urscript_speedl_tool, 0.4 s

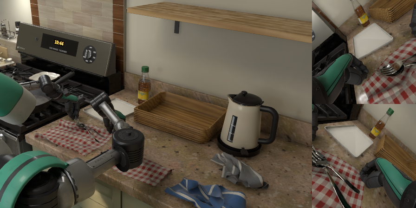R -163 710 1242, -6 100 7, 46 -3 89, 0, tips 17 47 121, 23 58 125, 4 53 124, -12 52 122, -28 53 109. L -347 710 1360, 8 100 -2, -58 3 -81, 0, tips 13 -44 122, 22 -52 126, 3 -53 124, -13 -51 121, -28 -53 109. Base. Camera 1638, 2 42 91, 100 -4 0

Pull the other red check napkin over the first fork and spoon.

speedl(in_tool([0.001, -0.002, -0.018, 0.00, 0.00, 0.00]), a=5) # right
rq_move(255) # right
set_thumb([0.000, 0.000, 0.000]) # right
set_index([0.000, 0.000, 0.000]) # right
set_middle([0.000, 0.000, 0.000]) # right
set_ring([0.000, 0.000, 0.000]) # right
set_little([0.000, 0.000, 0.000]) # right
speedl(in_tool([0.002, 0.002, -0.018, 0.00, 0.00, 0.00]), a=5) # left
rq_move(255) # left
set_thumb([0.000, 0.000, 0.000]) # left
set_index([0.000, 0.000, 0.000]) # left
set_middle([0.000, 0.000, 0.000]) # left
set_ring([0.000, 0.000, 0.000]) # left
set_little([0.000, 0.000, 0.000]) # left
set_base([0.000, 0.000, 0.000])
